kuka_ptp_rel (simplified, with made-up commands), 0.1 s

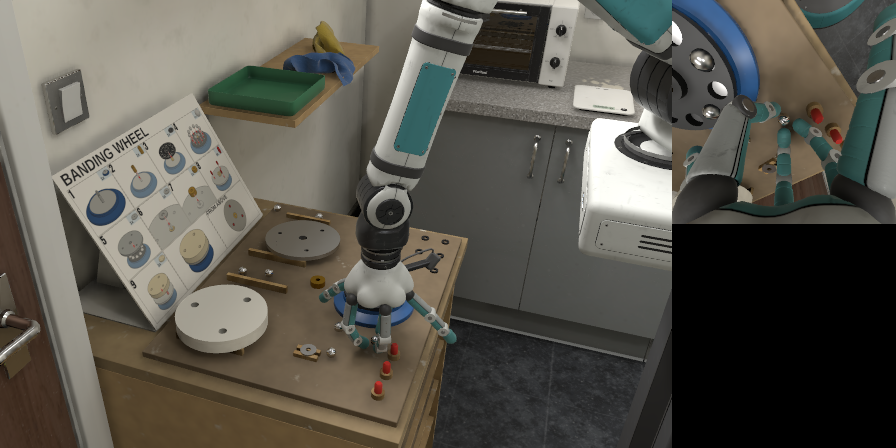R joints -29 45 119 0 16 -54, 432 207 880, 0 0 -100, 12 99 0, 24, tips 0 -20 146, 112 -36 129, 11 16 147, -12 17 146, -112 -37 129. Torso joints 823. Base. Camera 231 990 1562, 28 -81 -51, -94 -34 2

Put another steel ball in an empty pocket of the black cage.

PTP_REL {A1 -0.07, A2 0.25, A3 -0.08, A4 0.03, A5 -0.17, A6 0.05}
GRIP(16.8)
SET_thumb({thumb_x 0.0, thumb_y 1.4, thumb_z 0.0})
SET_middle({middle_x -0.9, middle_y -1.1, middle_z 0.2})
